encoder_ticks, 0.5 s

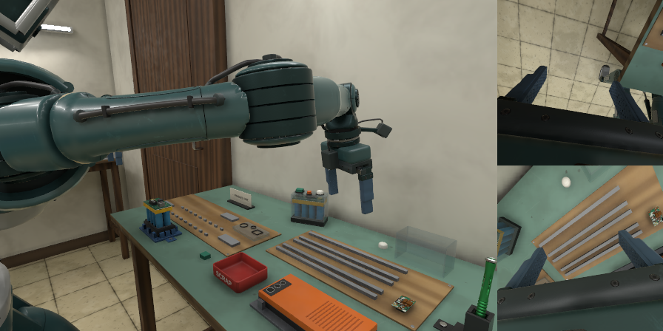R joints 98 46 -97 72 -90 82 -132, 592 -339 141, 17 -4 -99, -39 -92 -3, 110. L joints 83 94 -75 108 -87 97 -166, 339 491 153, 0 1 -100, 1 -100 -1, 96. Torso joints 345. Base. Camera 45 -679 347, 61 76 -21, 78 -63 -3
3161,2575,941,2862,1021,2985,549,110,2989,3123,1196,3274,1054,3157,161,96,345,0,0,2048

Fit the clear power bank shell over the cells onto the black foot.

3137,2550,964,2674,1039,2952,163,110,2989,3123,1196,3273,1054,3157,160,96,345,0,0,2048
